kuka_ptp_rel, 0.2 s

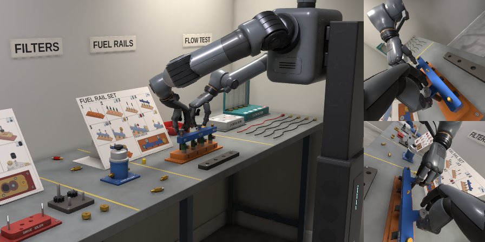R joints 53 55 -81 109 51 -34 21, 525 -49 122, 0 0 -100, 55 84 0, 29, tips 17 24 124, 26 70 125, 6 70 125, -13 40 67. L joints 46 48 -59 95 95 -59 -56, 527 81 122, 1 0 -100, 12 99 0, 29, tips 17 -24 124, 26 -70 125, 6 -70 125, -13 -40 67. Torso joints 826. Base. Camera -552 1517 544, 59 -78 -21, -80 -60 0

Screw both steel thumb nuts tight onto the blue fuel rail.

R: PTP_REL {A1 6.55, A2 0.22, A3 -4.57, A4 -1.94, A5 16.70, A6 3.87, A7 -18.76}
R: GRIP(28.8)
L: PTP_REL {A1 -2.23, A2 2.47, A3 -0.60, A4 4.70, A5 -6.45, A6 6.38, A7 12.59}
